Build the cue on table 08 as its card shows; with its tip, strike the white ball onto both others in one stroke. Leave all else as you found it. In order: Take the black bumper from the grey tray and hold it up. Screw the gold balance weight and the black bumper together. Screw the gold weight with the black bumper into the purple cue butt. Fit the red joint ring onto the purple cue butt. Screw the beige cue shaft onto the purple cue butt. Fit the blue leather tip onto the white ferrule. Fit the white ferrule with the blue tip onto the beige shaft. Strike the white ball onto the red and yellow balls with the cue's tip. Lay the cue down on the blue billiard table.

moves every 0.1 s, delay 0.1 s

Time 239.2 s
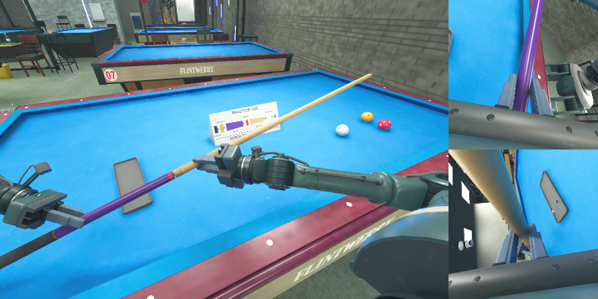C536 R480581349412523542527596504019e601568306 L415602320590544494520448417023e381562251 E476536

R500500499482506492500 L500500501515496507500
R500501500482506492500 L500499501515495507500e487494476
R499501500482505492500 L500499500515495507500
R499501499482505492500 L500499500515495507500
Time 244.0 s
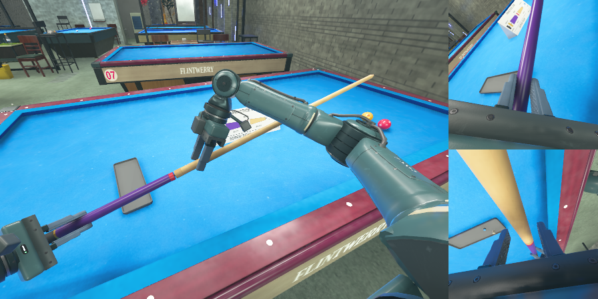C536 R480582347462589477538492408046e567553330 L415601321550534580546568443023e370566206 E476536

R500500500518494508500 L500499499485504494500
R500499500518495508500 L500499499485504494500
R500500500517495508500e520500493 L500499499485505494500
R500500501517494508500 L500499500485505494500
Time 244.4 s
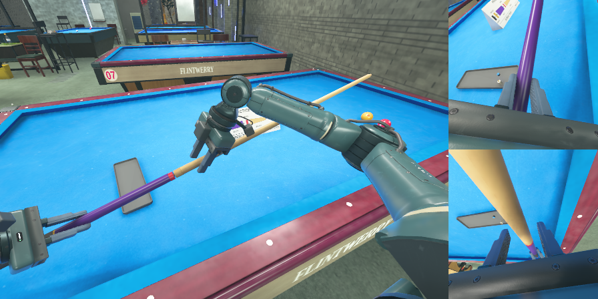C536 R480582348452588496545521413046e575555328 L415601321558545568547549427023e369561211 E476536

R500499501518495508500 L500499499485505494500
R500499500518495508500 L501499499485504495500
R500500500517495507500 L501499499485504495500
R500500501517495507500 L500499499485504494500
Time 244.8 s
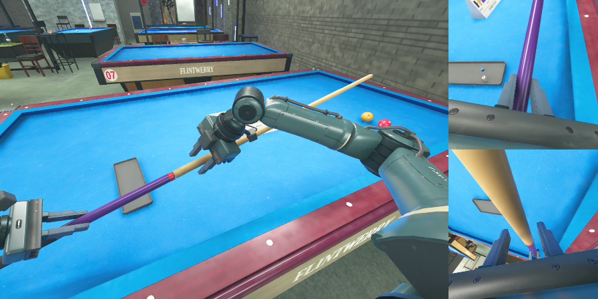C536 R480582348442580514547548426046e583556324 L415602321567553552545527415023e369560218 E476536

R500500501517494508500 L500499499485505494500
R500499500518494508500 L500499500484505495500
R500499500518495508500 L501498500485505494500
R500500500517495508500 L500499499485505494500
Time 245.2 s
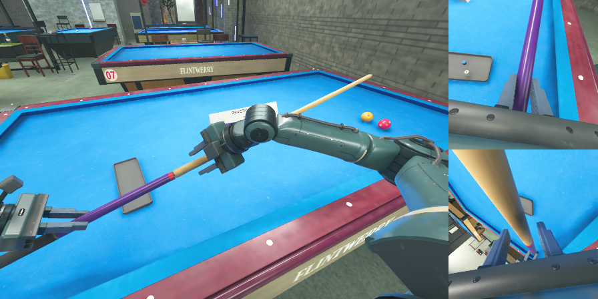C536 R480581348432567529546570445046e590558320 L415601320576555535540503408023e370560226 E476536

R500500500517494508500 L500500499484504494500
R500499500518494508500 L500499499484504495500
R500499500518495508500 L500499499485504495500
R500499500518495508500 L500499499485505495500
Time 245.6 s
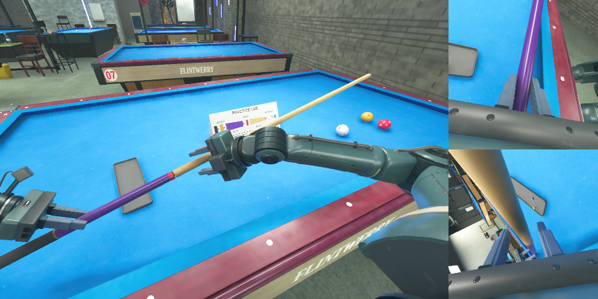C536 R480581348422550538540586469046e596560314 L415601320583553517533478408023e373560236 E476536

R500499501517495508500 L500499500485505494500
R500499501517495508460 L500499500484505494500
R500500501518495508460 L501499499484504495500
R500499500517495508460 L501499499486504495500
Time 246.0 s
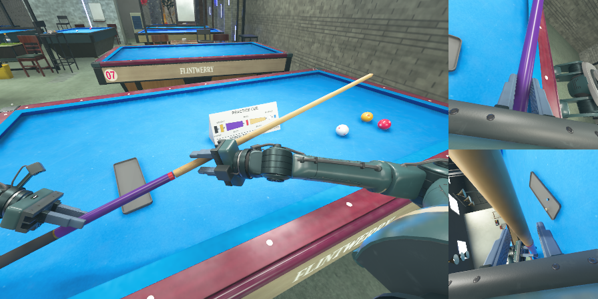C536 R480581348414530542531595495040e600564309 L415602320589546499523455414023e378561246 E476536

R500500499510497505465 L500499499491503497500
R500500500504499502500
R500499500501500500500
R500499500499500499500 L500499500501500501500
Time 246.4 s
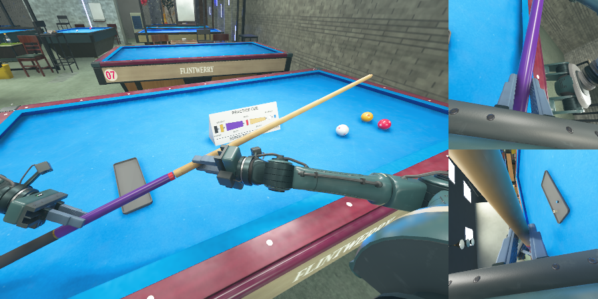C536 R480581348411519542525596509019e602569306 L416602320590542492518445418023e382562253 E476536

R500500500493502496500 L500500500505498504500e492496490
R500501500486504494500 L500500500511497506500
R500500499483506492500 L499500500514496508500
R500500499482506492500 L499499500515496508500
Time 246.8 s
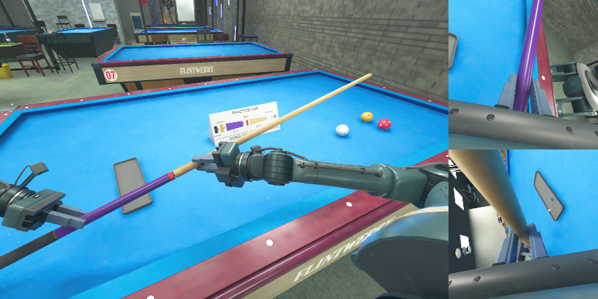C536 R480581348414530542531595495019e601565308 L416602320588547500523456413023e379562249 E476536

R500501500482505492500 L500499501515495508500
R500501500482505492500 L500499501515495508500e488495475
R500501499482505492500 L499499500515496508500
R500500499483505492500 L499499501514496508500
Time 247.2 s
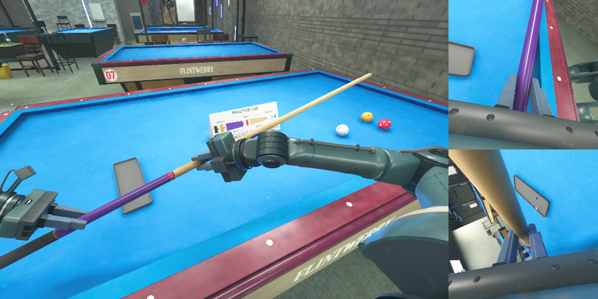C536 R480581348423551538540586467019e597560314 L416601320583553518533479408023e374560238 E476536

R500500499483505492500 L499499501514496508500
R500501499482505492500 L499499501514496508500
R500501499482505492500 L499500500514496508500
R500500499483505492500 L499499500515496508500
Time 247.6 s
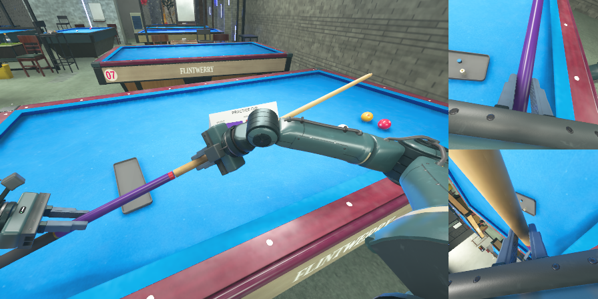C536 R480582348432568528546569444019e591557319 L415601321576555535540503409023e371560228 E476536

R500500499483505492500 L499499500515495508500
R500500499482505492500 L499499500514496508500
R500500499482505492500 L499499501514496508500
R500500499483505492500 L499500501515496508500
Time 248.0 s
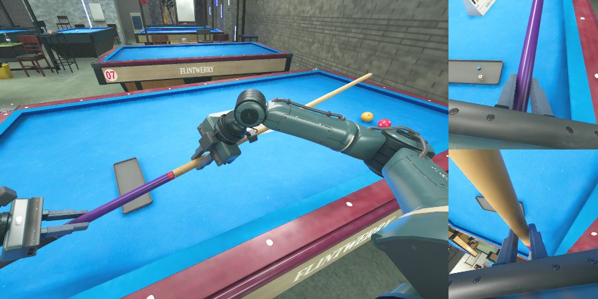C536 R480582348443581513547546424019e584555324 L415601321567552553545528415023e369560219 E476536

R500500499483504492500 L500500500515495508500
R500500499484504493500 L499499500513496508500e499498485
R500500499490502496500 L499499500508498505500
R500500499496501498500 L500500500
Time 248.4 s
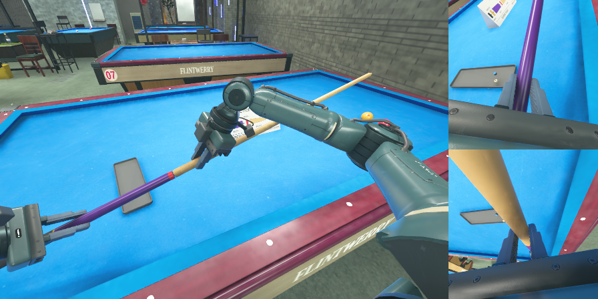C536 R480582348452588497545521413019e577554327 L415601321559545567547549426023e369561212 E476536

L500500499500500502500
R500500500500499500500
L500500500
hold
R501500500499500500500 L500499500500500502500
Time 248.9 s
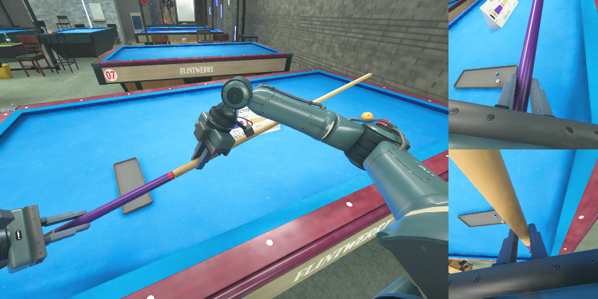C536 R480582348453588496544520413019e576554328 L415601321558545568547550427023e369561211 E476536

R500500499493502497500 L500499500505499504500
R500500499486504494500 L499499500511497507500
R500500499483504492500 L499500500515496508500
R500499499482505492500 L499499500516496508500
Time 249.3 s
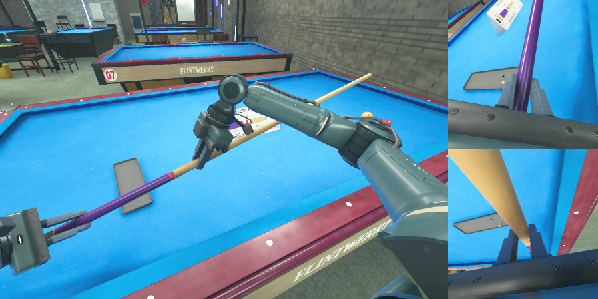C536 R480582348457589486541505409019e573554329 L415601321553540575547560435023e369562210 E476536

R500499499482505492500e482495505 L500499500515496508500
R500499499482505492500 L500499500515496508500
R500500499482505492500 L500499500515496508500
R500500498482505493500 L500499500515496508500
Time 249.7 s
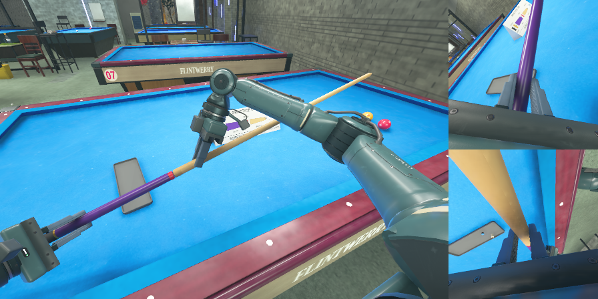C536 R480582347466588465533476408019e565552331 L414601321544526586544577454023e372568204 E476536

R500499498483505493500 L501498501515496508500
R500499499483504493500 L501498501515496508500
R500500499482505493500 L500498500515496509500
R500500498483504493527 L500499500515496508500
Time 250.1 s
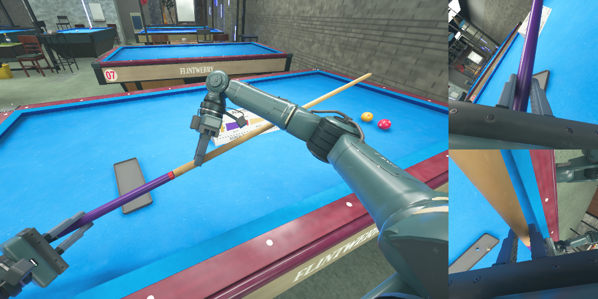C536 R480582347472580446521450416019e557552332 L414601321536510593539589475023e381584198 E476536

R500499499489502496500 L500500500509498506500
R500499500496501498500 L500499500503499503500
hold
hold
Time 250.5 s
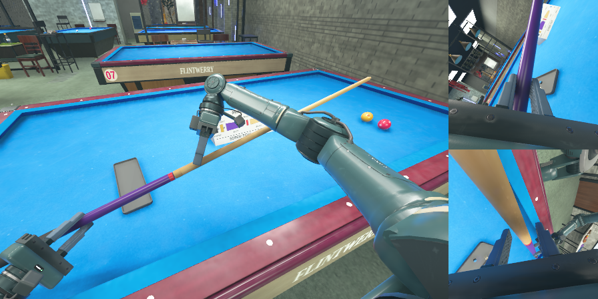C536 R480582347474573437515439423045e551553333 L413601321532502595534593486023e392596195 E476536

L500499500501501501500
R501501500502499501500 L500499500500500500500
R501501500508498504500 L501499500494501498500
R500500500514496506500 L501499500488503496500
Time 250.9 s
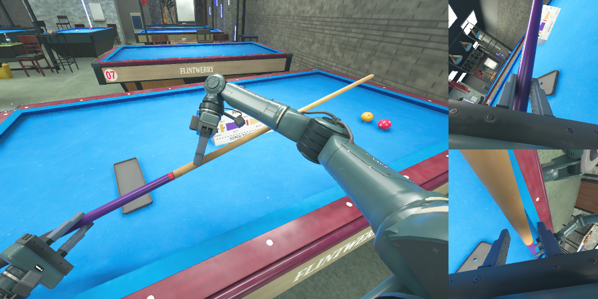C536 R480582347474575438517441421046e551553333 L414601321533502594535593486023e392596195 E476536

R500500501517495507500e519496499 L500500499485506495500
R500500501518494508500 L500500499484506494500
R500500501518494508500 L499500499484505494500
R500500500517495508500 L499501498484504495500
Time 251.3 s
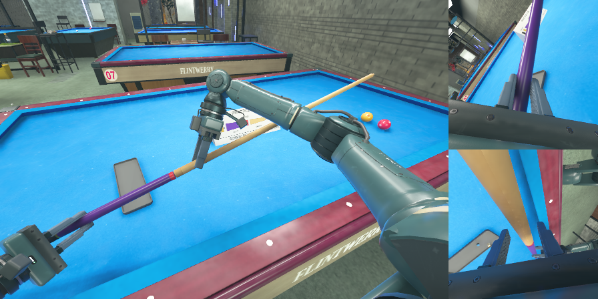C536 R480582347470585456529464411046e559552332 L414601322541519589542583464023e378580200 E476536

R500500500517495508500 L500500499485505495500
R500500500517495508500 L499499499485504494500
R500500501517494508500 L500499499485505494500
R500500501518494508500 L499500499485504494500
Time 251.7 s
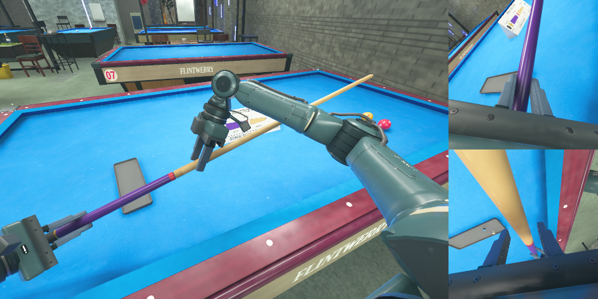C536 R480582347462589476538492408046e567553331 L415601321549534580546568443023e371566206 E476536

R500500501518495508500e521500494 L500500499485504494500
R500500500517495508500 L500499500485504494500
R500499500517495508500 L500498500485504494500
R500500500518494508500 L500499499485504494500
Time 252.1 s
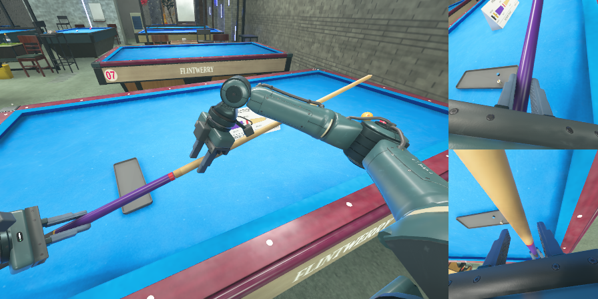C536 R480582348453588496545520413046e575553328 L415601321558545568547549427023e369561211 E476536

R500499500518494508500 L500500499485505494500
R500499500517495508500 L501499499485505494500e500496519
R499499501517495508500 L501498500485504494500
R500500501518495508500 L500499499485504494500
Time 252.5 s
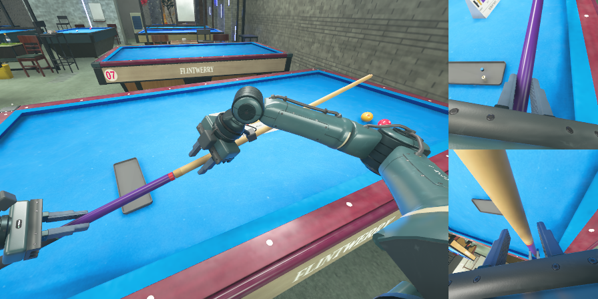C536 R480582348442580514547547426046e583555324 L415602321567553552545527415023e369560218 E476536

R500500500518495508500 L500499499485504494500
R500500500517495508500 L500499499485505494500
R500500501517494508500 L500499500485505494500
R500499501518494508500 L500499500485505494500
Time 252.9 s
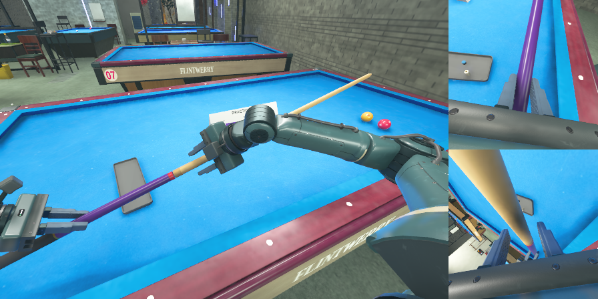C536 R479582348432567529545570445046e590557320 L415601320576555535540503408023e370559226 E476536

R500499500518495508500 L501499499485504494500
R500499499517495508500 L501499499485504494500
R500500500517495507500 L500499499484504494500
R500500501518495508500 L500498499485505494500
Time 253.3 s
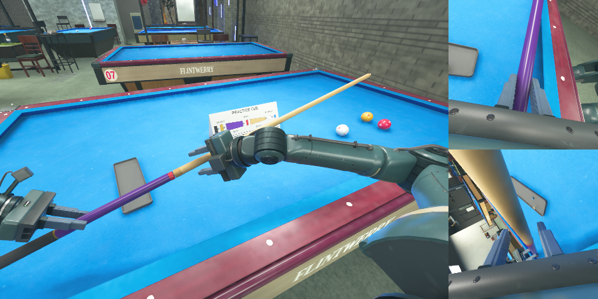C536 R479581348422550538540586469046e596560315 L415602320583553517533478408023e373560235 E476536

R500499501518495508500 L500499499485505494500
R500499500518495508460 L500500499485505494500
R500499500518494508460 L500499500485504494500
R500500500516495507460 L501499500486504495500
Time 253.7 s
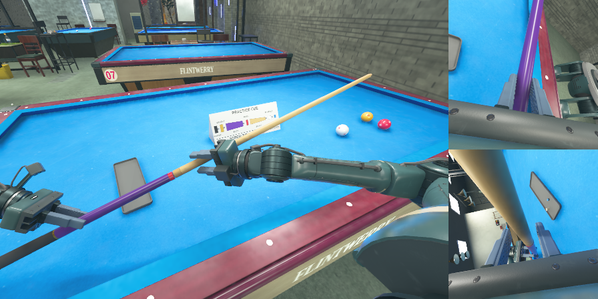C536 R479581348414529542531595496037e600564310 L415602320588547499523455414023e378561246 E476536

R500499500510497504467 L501499499491503497500
R500499500504499502500 L500499499496501499500
hold
R500500500499500500500 L500499500501500501500
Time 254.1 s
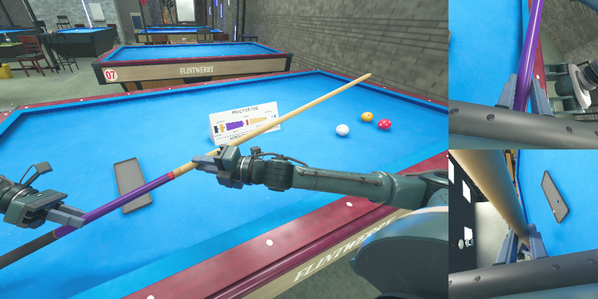C536 R479581348411519542525596509019e601568306 L416601320590542492518445418023e382562253 E476536

R500500500492502497500 L500500501506498503500e492494491
R500500500486505494500 L499500500511497506500
R500499499483506493500 L499499500515496507500
R500501500482506493500 L500500500515495507500
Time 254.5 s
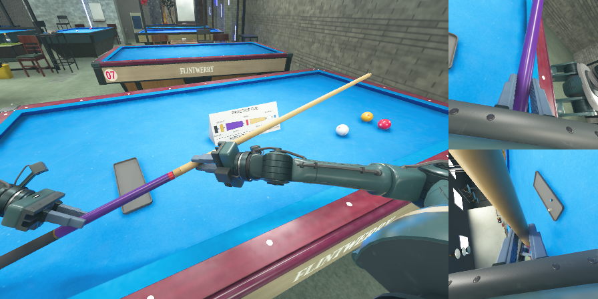C536 R479581348415531542531595495019e601564309 L416601320588547500523456413023e379560249 E476536

R500500500482505492500 L500499501515495507500
R500500500482505492500 L499499501515496507500
R500501499482506493500 L499499500515496507500
R500501499482506493500 L499499500515496507500
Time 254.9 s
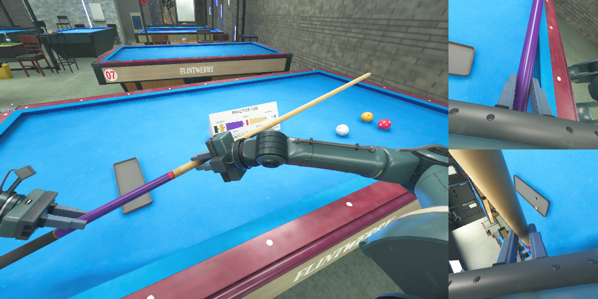C536 R479581348423551538541585468019e597559314 L415602320583553518533479408023e374559238 E476536

R501500499483505492500 L500499501515496507500
R500500499483505493500 L500499501515496507500
R500501499482505493500 L499499501515496507500
R500500499482505492500 L499499500515496507500
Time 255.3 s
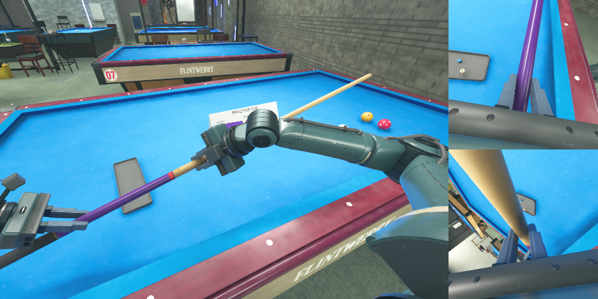C536 R479582348432568528546569444019e591557319 L415602320575555535540504409023e370559228 E476536

R500500499482505492500 L499499500515495507500
R500500499482505493500e484492510 L499499500515496507500
R500500499483505493500 L499499501515496507500
R500500499483505493500 L499499501515496507500
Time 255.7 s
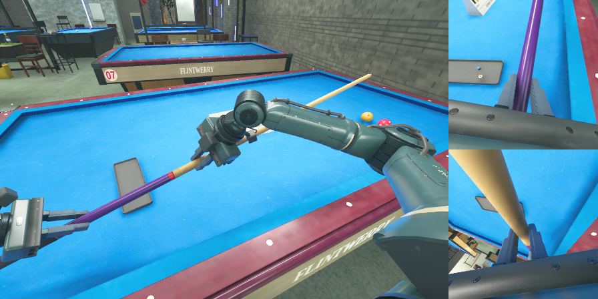C536 R480582348443581514547546425019e584554324 L415602321567552553545528415023e369560219 E476536

R500500499482505492500 L499499500515495507500
R500500499482505492500 L499499500515495507500
R500500499483505493500 L499499500515496507500
R501500499483505493500 L499499500515496507500
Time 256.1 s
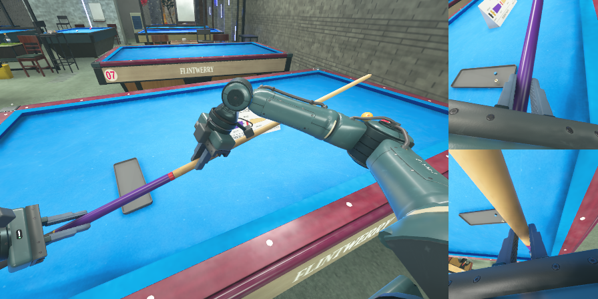C536 R480582348453588495544519412019e577553328 L415602321558545568547550428023e369561212 E476536

R501500500482505492500 L499499500515496507500
R501499500482505492500 L500498500515496507500
R501499499483505493500 L500498501515496507500
R501500499483505493500 L500499501515496507500
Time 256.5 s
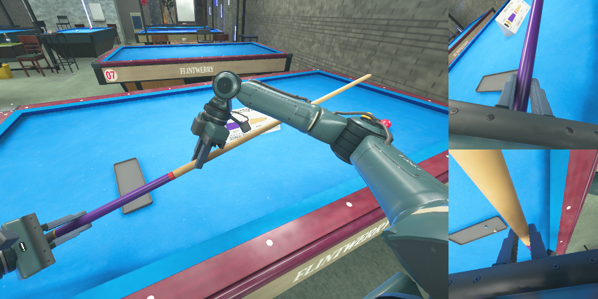C536 R480582347462589475538490408019e569552330 L414601321549533581546569444023e370564207 E476536

R500500499482505492500 L500499500515496507500
R500500499483504493500 L499499500514496507500
R500499499490502496500 L499499499509497505500
hold
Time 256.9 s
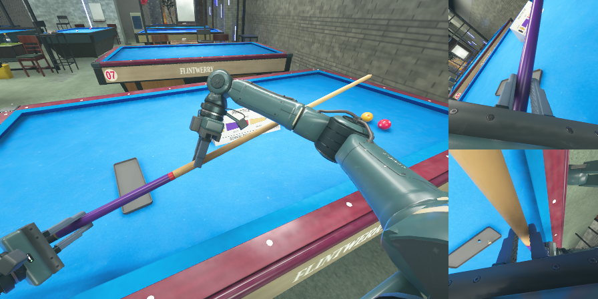C536 R480583347469585457528465411019e561552332 L414601321541520589542583463023e375575201 E476536

L500499500501500501500
hold
R500500500499500500500
hold
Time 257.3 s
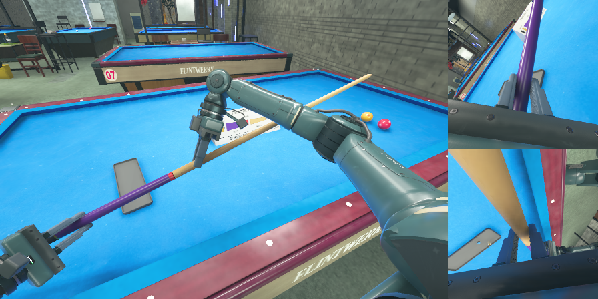C536 R480582347469585456528464411019e560552332 L414601321540518590542584464023e376577200 E476536

hold
R501499499493502497500 L501498500506499503500
R501499499486504494500 L501498501513497506500
R500500499482505492500e481497502 L501498500516496507500
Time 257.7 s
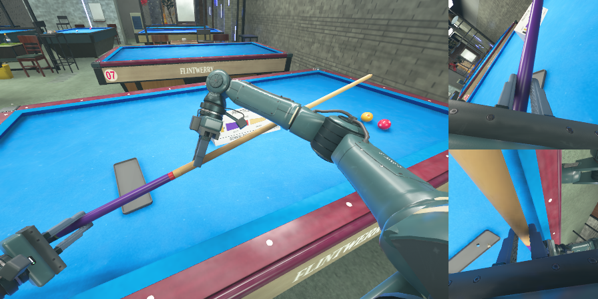C536 R480582347471582451524457413019e559552332 L414601322538514591540586470023e378580199 E476536

R500500499483504493527 L500498500515496507500
R500499499489502496500 L500498499509497505500
hold
L499499500
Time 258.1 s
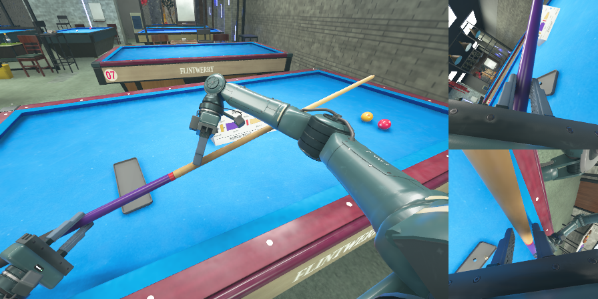C536 R480582347474573437516439423034e552551333 L413601321533501594534593487023e392596195 E476536

hold
hold
R500500500502500500500
R501500500508498503500 L501499500494502499500
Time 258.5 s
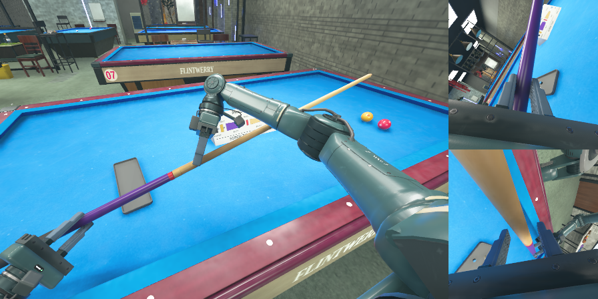C536 R480582347474573437516439422046e551551333 L413601321533501595535593487023e392596195 E476536

R501500501514496506500 L502499500488504496500
R500500501517495508500 L501500499485505494500
R500501501518495508500 L501501499484506494500
R500501500518494508500 L499500499484506494500
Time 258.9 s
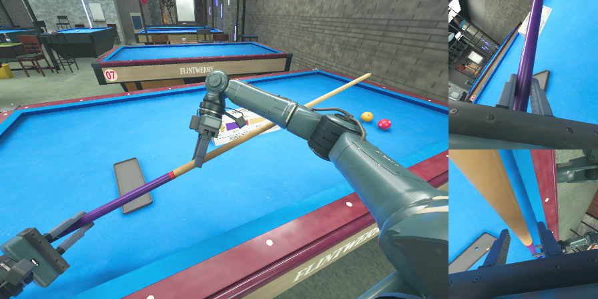C536 R480582347471582451525458413046e557551332 L414601322538514591540586470023e381584198 E476536

R500500500517494508500 L499500499485505494500
R500499501517495508500 L499500499485504495500
R500500501517495508500 L499500499485504494500
R500500500518495508500 L499498499485504494500
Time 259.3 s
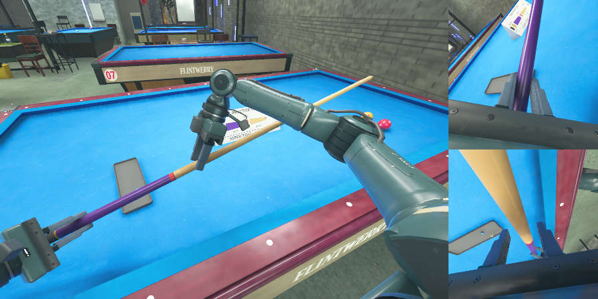C536 R480582347463589474537488408046e567552331 L414601321548532582545571446023e370565206 E476536

R500500500518495508500 L500499499485505494500
R500500501517494508500e518498495 L500498500485504494500
R500500501517494508500 L500500499485504494500
R500499501518495508500 L500499499485504494500
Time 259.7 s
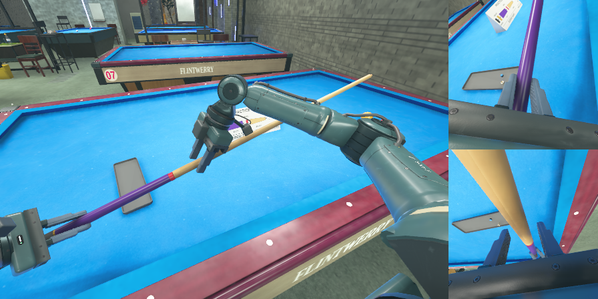C536 R480582348455589491544513411046e573552329 L415601321556543571547554430023e369561210 E476536

R500500500518495508500 L500499499485505494500
R500500500517495507500 L500499500485505494500
R500500500517495507500 L501499500485504494500
R500499501518494508500 L501498500485504494500
